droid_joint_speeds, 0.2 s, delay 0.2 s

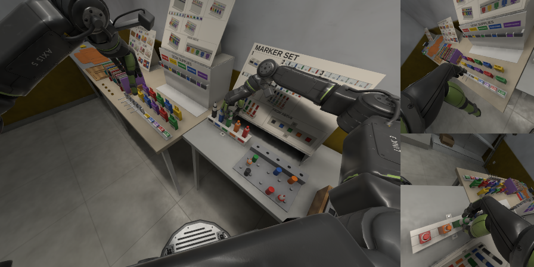R joints 89 54 -89 78 119 -68 -58, 532 -261 111, 0 -1 -100, 25 97 -1, 12, tips 14 34 124, 24 61 125, 6 61 125, -10 40 61, -21 40 55. L joints 99 27 -69 91 -114 97 -123, 554 98 301, 0 0 -100, -100 0 0, 96, tips 15 12 123, 21 -106 124, 4 -106 125, -13 -107 122, -28 -104 102. Torso joints 377. Base. Camera 99 -18 523, 64 -14 -75, -21 -98 0

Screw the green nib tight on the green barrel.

[0.27, 0.17, -0.34, 0.67, -1.37, 0.42, 2.45, 1.00, 0.000, 0.000, 0.000, 0.000, 0.000, 0.000, 0.000, 0.000, 0.000, 0.000, 0.002, -0.006, -0.002, 0.004, -0.006, 0.00, 0.00, 0.00, 0.00, 0.00, 0.00, 0.00, 0.00, 0.000, 0.000, 0.000, 0.000, 0.000, 0.000, 0.000, 0.000, 0.000, 0.000, 0.000, 0.000, 0.000, 0.000, 0.000, 0.000, 0.000, 0.000, 0.00]
